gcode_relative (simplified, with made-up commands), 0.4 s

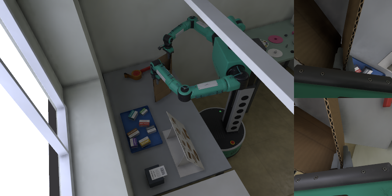R 494 -378 251, 0 0 -100, 53 -85 0, 3. L 641 -52 251, 0 0 -100, -54 84 0, 3. Base. Camera 737 1328 1635, 0 -66 -75, -99 9 -8

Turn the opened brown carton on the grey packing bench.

T1 G91 G1 X-6.9 Y13.5 Z-0.1 A0.2 B-0.2 C-16.5 S0.2
T2 G91 G1 X6.8 Y-15.2 Z-0.2 A-0.1 B-0.2 C-16.7 S0.0
